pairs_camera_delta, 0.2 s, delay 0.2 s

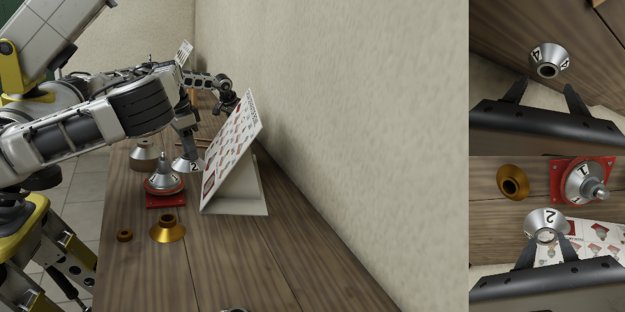R -114 -11 935, 19 85 50, -41 -39 82, 43. L 18 -128 1503, 30 72 62, -61 -36 71, 71. Base. Camera 561, 6 -91 -41

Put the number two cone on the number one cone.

R: position x=-67 y=-45 z=+61 rotation rx=+0.4 ry=-3.0 rz=-1.2 grip=-10 | L: position x=+0 y=+0 z=+0 rotation rx=+0.0 ry=+0.1 rz=+0.0 | base forward=+0 left=+0 turn_left=+0.0
